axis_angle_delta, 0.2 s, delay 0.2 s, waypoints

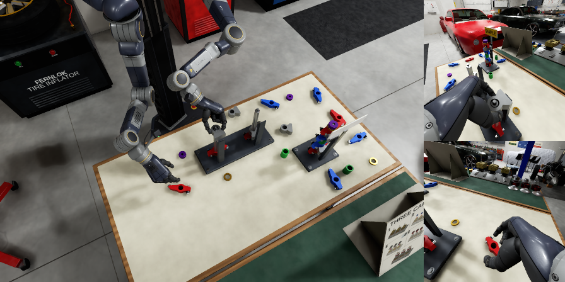R 472 -421 110, 17 44 -88, 94 -35 0, 32, tips 15 14 124, 15 79 125, 7 44 74, -10 40 66, -22 39 60. L 509 -209 222, 44 -34 -83, -61 -79 0, 19, tips 15 -23 124, 15 -69 125, 7 -45 63, -10 -43 56, -22 -42 51. Base. Camera 877 -613 1094, -35 35 -87, 74 67 -2

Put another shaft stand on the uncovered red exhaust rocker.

right position: 0.0 -0.1 0.1; rotation: -0.41 0.23 -0.88 0.5; gripper: 3.2; thumb: 0.0 0.1 0.0; index: 0.0 0.0 0.0; middle: 0.0 0.0 0.0; ring: 0.0 0.0 0.0; little: 0.0 0.1 -0.1
left position: -0.1 -0.1 -3.6; rotation: 0.14 0.36 -0.92 3.0; gripper: 0.4; thumb: 0.2 -2.3 -0.6; index: 0.3 2.2 -0.7; middle: 0.0 0.1 0.0; ring: 0.0 0.0 0.0; little: 0.1 0.1 0.1
base: 0.0 0.0 0.0
